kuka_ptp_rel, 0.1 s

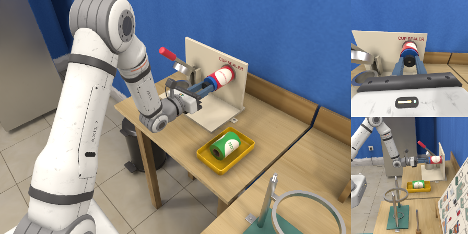R joints -28 41 125 29 -77 166, 652 199 150, 100 0 0, 0 -99 12, 30. Torso joints 449. Base. Camera 101 -325 697, 46 59 -67, 75 -66 -6

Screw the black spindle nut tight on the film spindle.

PTP_REL {A1 -0.01, A2 0.03, A3 0.02, A4 -0.03, A5 -0.12, A6 -10.76}
GRIP(40.5)
